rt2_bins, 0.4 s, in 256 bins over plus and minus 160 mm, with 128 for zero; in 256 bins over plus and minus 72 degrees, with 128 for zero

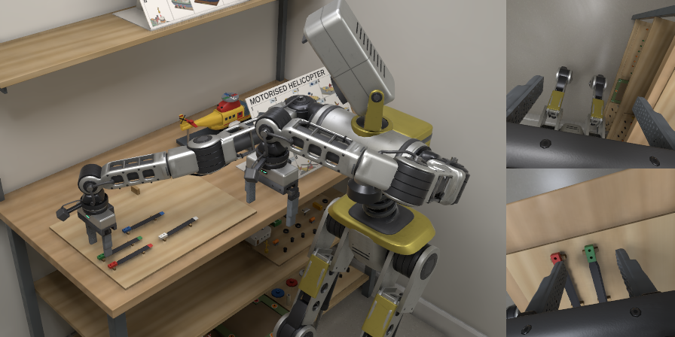R 574 -441 57, 0 0 -100, -2 -100 0, 60. L 403 2 322, 0 0 -100, 0 -100 0, 110. Base. Camera 1305 817 1200, -61 -59 -54, -70 71 2

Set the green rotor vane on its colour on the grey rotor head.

0 128 128 119 128 128 128 209 128 128 128 128 128 128 0 128 128 128
